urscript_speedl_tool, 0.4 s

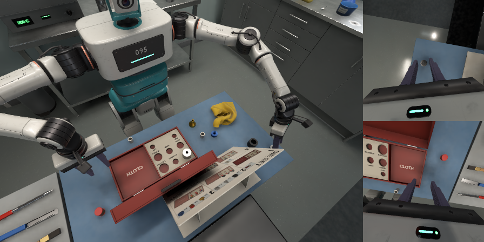R -294 615 196, 0 100 0, -83 0 -56, 50. L 479 724 350, 27 94 -22, -63 0 -78, 38. Base. Camera 783, 2 83 55, 100 -2 0

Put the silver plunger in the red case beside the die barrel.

speedl(in_tool([0.000, 0.000, 0.000, 0.00, 0.00, 0.00]), a=5) # right
rq_move(155) # right
speedl(in_tool([-0.014, 0.004, 0.039, 0.00, 0.00, 0.00]), a=5) # left
rq_move(180) # left
set_base([0.000, 0.000, 0.000])
